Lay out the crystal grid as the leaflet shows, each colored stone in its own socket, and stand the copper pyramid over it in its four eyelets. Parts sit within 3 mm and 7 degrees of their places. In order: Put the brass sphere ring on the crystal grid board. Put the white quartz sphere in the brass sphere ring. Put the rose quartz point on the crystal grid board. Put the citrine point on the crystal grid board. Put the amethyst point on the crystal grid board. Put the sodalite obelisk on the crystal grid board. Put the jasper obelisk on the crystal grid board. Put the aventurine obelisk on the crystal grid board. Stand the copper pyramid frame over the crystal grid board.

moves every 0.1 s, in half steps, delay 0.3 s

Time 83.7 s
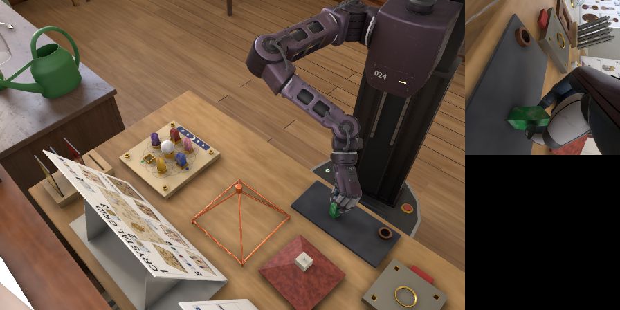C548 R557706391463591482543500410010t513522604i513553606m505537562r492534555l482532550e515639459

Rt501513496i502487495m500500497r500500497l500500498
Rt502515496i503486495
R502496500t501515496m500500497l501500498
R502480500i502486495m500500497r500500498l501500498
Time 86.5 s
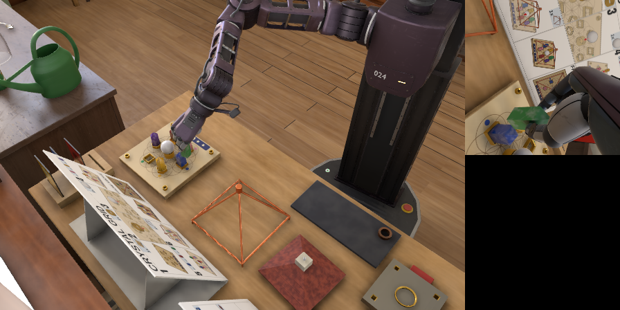C548 R456687430466592522446500416008t513524604i513551605m505538552r492535548l482535543e501631504

R399514539500514502500e499532455
R435542524
R474562508
R500562500
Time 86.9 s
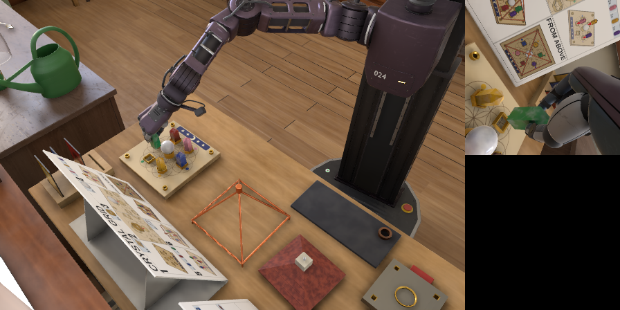C548 R434686439471592528432501427008t513524604i513551605m505538552r492535548l482535543e501632498

R504542499
R504520499500500502500
hold
hold
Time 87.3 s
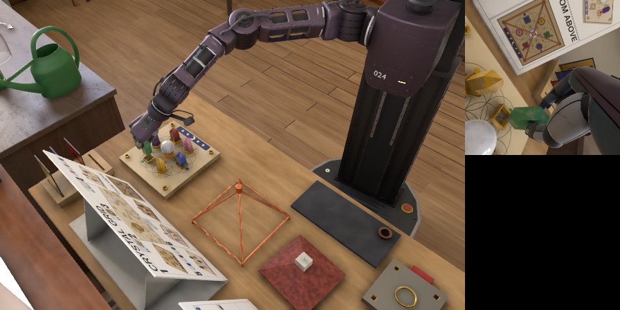C548 R428697441471591528431500428008t513524604i513551605m505538552r492535548l482535543e501639493

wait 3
R502500500
R502504500
R502508498502498498500
R502510498
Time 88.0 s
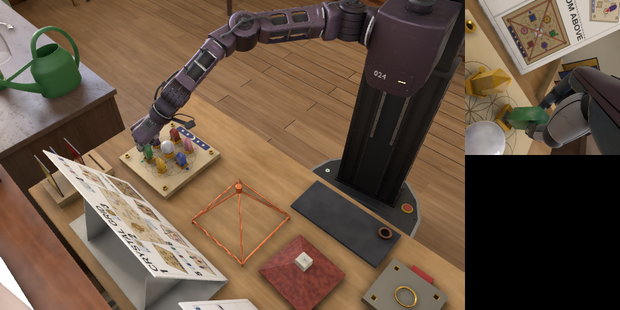C548 R428699441470591528431500428008t513524604i513551605m505538552r492535548l482535543e501641493

R502510500
R502510500t500515495r499501499l500501500
R502510500
R504510501
